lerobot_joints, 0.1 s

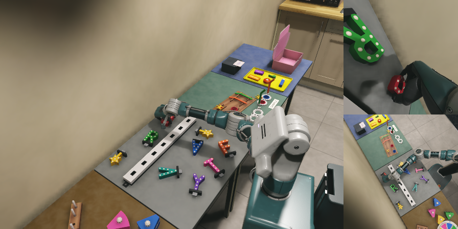R joints 48 56 -42 64 36 -56 6, 636 -555 19, -6 -43 -90, 99 -13 -1, 34, tips 15 12 125, 15 78 126, 6 43 74, -10 40 66, -21 39 59. Torso joints 595. Base. Camera 125 501 1045, 31 -70 -64, -93 -38 -4
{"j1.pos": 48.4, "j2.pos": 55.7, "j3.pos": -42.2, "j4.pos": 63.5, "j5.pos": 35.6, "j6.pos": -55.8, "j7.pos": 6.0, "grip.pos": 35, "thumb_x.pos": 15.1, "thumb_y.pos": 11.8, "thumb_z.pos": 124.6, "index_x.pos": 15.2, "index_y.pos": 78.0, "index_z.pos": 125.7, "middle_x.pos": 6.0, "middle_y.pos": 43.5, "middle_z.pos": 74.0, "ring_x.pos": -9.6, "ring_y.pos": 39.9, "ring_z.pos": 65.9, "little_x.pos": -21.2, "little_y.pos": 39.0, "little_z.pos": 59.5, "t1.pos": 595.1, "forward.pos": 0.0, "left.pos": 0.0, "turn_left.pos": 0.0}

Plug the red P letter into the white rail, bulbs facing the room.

{"j1.pos": 48.4, "j2.pos": 55.7, "j3.pos": -42.1, "j4.pos": 63.5, "j5.pos": 35.6, "j6.pos": -55.8, "j7.pos": 6.0, "grip.pos": 19, "thumb_x.pos": 16.1, "thumb_y.pos": 23.3, "thumb_z.pos": 123.6, "index_x.pos": 16.3, "index_y.pos": 67.3, "index_z.pos": 123.7, "middle_x.pos": 6.0, "middle_y.pos": 43.4, "middle_z.pos": 71.5, "ring_x.pos": -9.6, "ring_y.pos": 39.9, "ring_z.pos": 63.5, "little_x.pos": -20.6, "little_y.pos": 39.0, "little_z.pos": 57.0, "t1.pos": 595.1, "forward.pos": 0.0, "left.pos": -0.1, "turn_left.pos": 0.0}
